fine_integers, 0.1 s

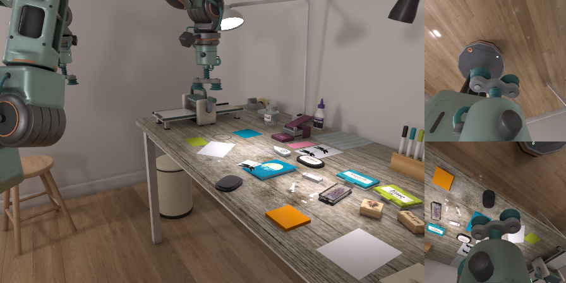R 359 -517 1031, 0 -1 -100, -5 100 -1, 40. L 381 -72 1022, 0 0 -100, 0 -100 0, 40. Camera -395 -757 1172, 90 27 -34, 29 -96 0
35898,-51693,103112,-790,31378,-80,4000,38127,-7172,102160,31412,2,3,4000

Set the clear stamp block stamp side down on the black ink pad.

36672,-55655,101093,-2566,31257,-207,4000,38179,-7231,102155,31419,8,-7,4000
